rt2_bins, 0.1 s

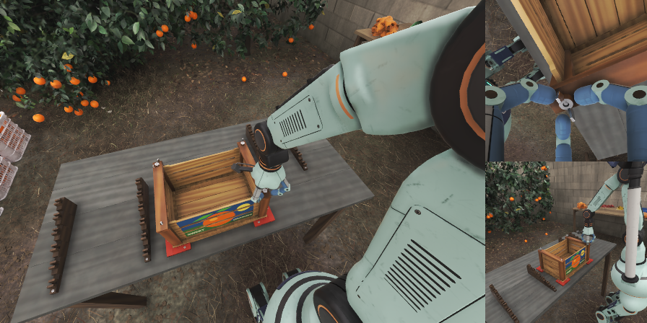R 305 24 181, 0 0 -100, 56 -83 0, 28, tips 0 -21 133, 16 9 132, -25 10 133. Base. Head -18 52. Camera 44 186 721, 59 -20 -79, -32 -95 0

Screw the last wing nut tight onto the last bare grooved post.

0 128 128 130 128 128 128 205 128 125 128 131 130 128 125 130 128 128 128 128 128 128
